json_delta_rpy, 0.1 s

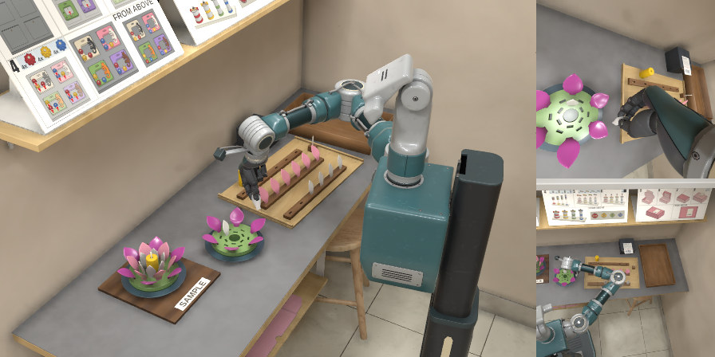R 455 -230 114, -28 16 -95, 60 -74 -30, 0, tips 15 41 124, 23 53 125, 6 52 125, -10 43 56, -22 42 51. Base. Camera -10 1113 1125, 25 -79 -56, -95 -30 0

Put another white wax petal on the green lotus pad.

{"arm": {"position": {"x": 7.8, "y": 8.1, "z": -0.2}, "rotation": {"roll": 0.2, "pitch": 1.2, "yaw": -3.8}}}
